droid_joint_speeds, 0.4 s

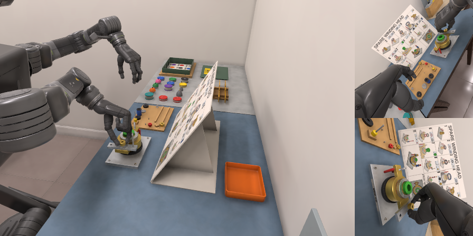R joints 112 23 -100 123 53 -97 68, 466 -73 84, 20 -46 -87, 93 37 2, 6, tips 14 31 124, 16 61 125, 7 45 63, -10 43 56, -22 42 51. L joints 92 76 -60 121 94 -75 11, 434 275 161, 0 0 -100, -81 58 0, 61, tips 15 -9 124, 24 -85 126, 6 -85 125, -10 -40 66, -21 -40 59. Torso joints 192. Base. Camera 619 -703 533, 2 87 -50, 100 -1 3

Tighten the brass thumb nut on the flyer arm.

[-0.01, 0.00, 0.01, -0.02, 0.02, -0.01, 0.01, 0.88, -0.002, -0.020, 0.003, -0.001, 0.015, 0.002, 0.000, 0.000, 0.000, 0.000, 0.000, 0.000, 0.000, 0.000, 0.000, 0.00, 0.00, 0.00, 0.00, 0.00, 0.00, 0.00, 0.37, 0.000, 0.000, 0.000, 0.000, 0.000, 0.000, 0.000, 0.000, 0.000, 0.000, 0.000, 0.000, 0.000, 0.000, 0.000, 0.000, 0.000, 0.000, 0.000]
